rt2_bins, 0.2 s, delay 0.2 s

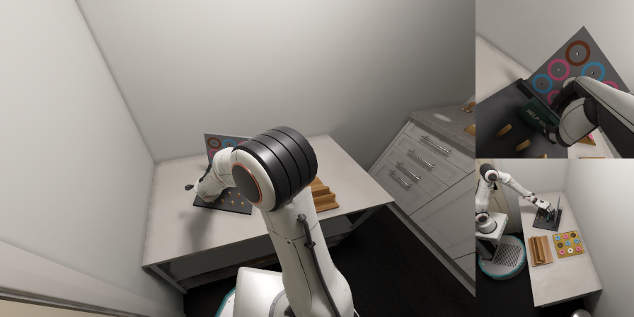R 590 302 88, 33 -19 -92, 94 4 33, 42, tips 21 35 176, 30 98 178, 6 99 178, -18 99 173, -39 102 155. Base. Head 8 45. Camera 22 169 799, 71 9 -70, 13 -99 0

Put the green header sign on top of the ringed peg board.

0 128 127 122 128 128 128 176 128 128 128 128 128 128 128 128 128 128 128 128 128 128 128 128 128 128 128 128
